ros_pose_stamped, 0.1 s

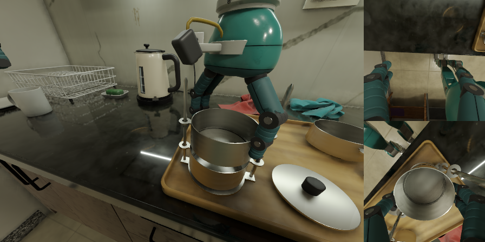R 376 14 955, 0 -1 -100, 65 76 -1, 98, tips 0 -59 145, 12 56 147, -12 57 147. L 275 343 1065, 0 0 -100, 0 -100 0, 126, tips 0 75 145, 12 -74 147, -12 -74 147. Base. Head 18 30. Camera 194 27 1068, 82 26 -50, 30 -95 0
right_pose: {position: {x: 0.3763, y: 0.0137, z: 0.9547}, orientation: {x: 0.348, y: 0.937, z: -0.005, w: 0.003}}
right_gripper: {position: 0.0979}
right_thumb: {thumb_x: 0.0000, thumb_y: -0.0585, thumb_z: 0.1455}
right_index: {index_x: 0.0115, index_y: 0.0563, index_z: 0.1466}
right_middle: {middle_x: -0.0115, middle_y: 0.0566, middle_z: 0.1467}
left_pose: {position: {x: 0.2748, y: 0.3432, z: 1.0650}, orientation: {x: 1.000, y: 0.001, z: 0.000, w: 0.000}}
left_gripper: {position: 0.1261}
left_thumb: {thumb_x: 0.0000, thumb_y: 0.0752, thumb_z: 0.1454}
left_index: {index_x: 0.0115, index_y: -0.0741, index_z: 0.1465}
left_middle: {middle_x: -0.0115, middle_y: -0.0741, middle_z: 0.1465}
base: {forward: 0.0000, left: 0.0000, turn_left: 0.000}
head: {pan: 0.308, tilt: 0.528}

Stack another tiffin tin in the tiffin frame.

right_pose: {position: {x: 0.3763, y: 0.0137, z: 0.9487}, orientation: {x: 0.348, y: 0.937, z: -0.005, w: 0.003}}
right_gripper: {position: 0.0829}
right_thumb: {thumb_x: 0.0000, thumb_y: -0.0285, thumb_z: 0.1446}
right_index: {index_x: 0.0115, index_y: 0.0303, index_z: 0.1466}
right_middle: {middle_x: -0.0115, middle_y: 0.0306, middle_z: 0.1467}
base: {forward: -0.0001, left: -0.0002, turn_left: 0.000}
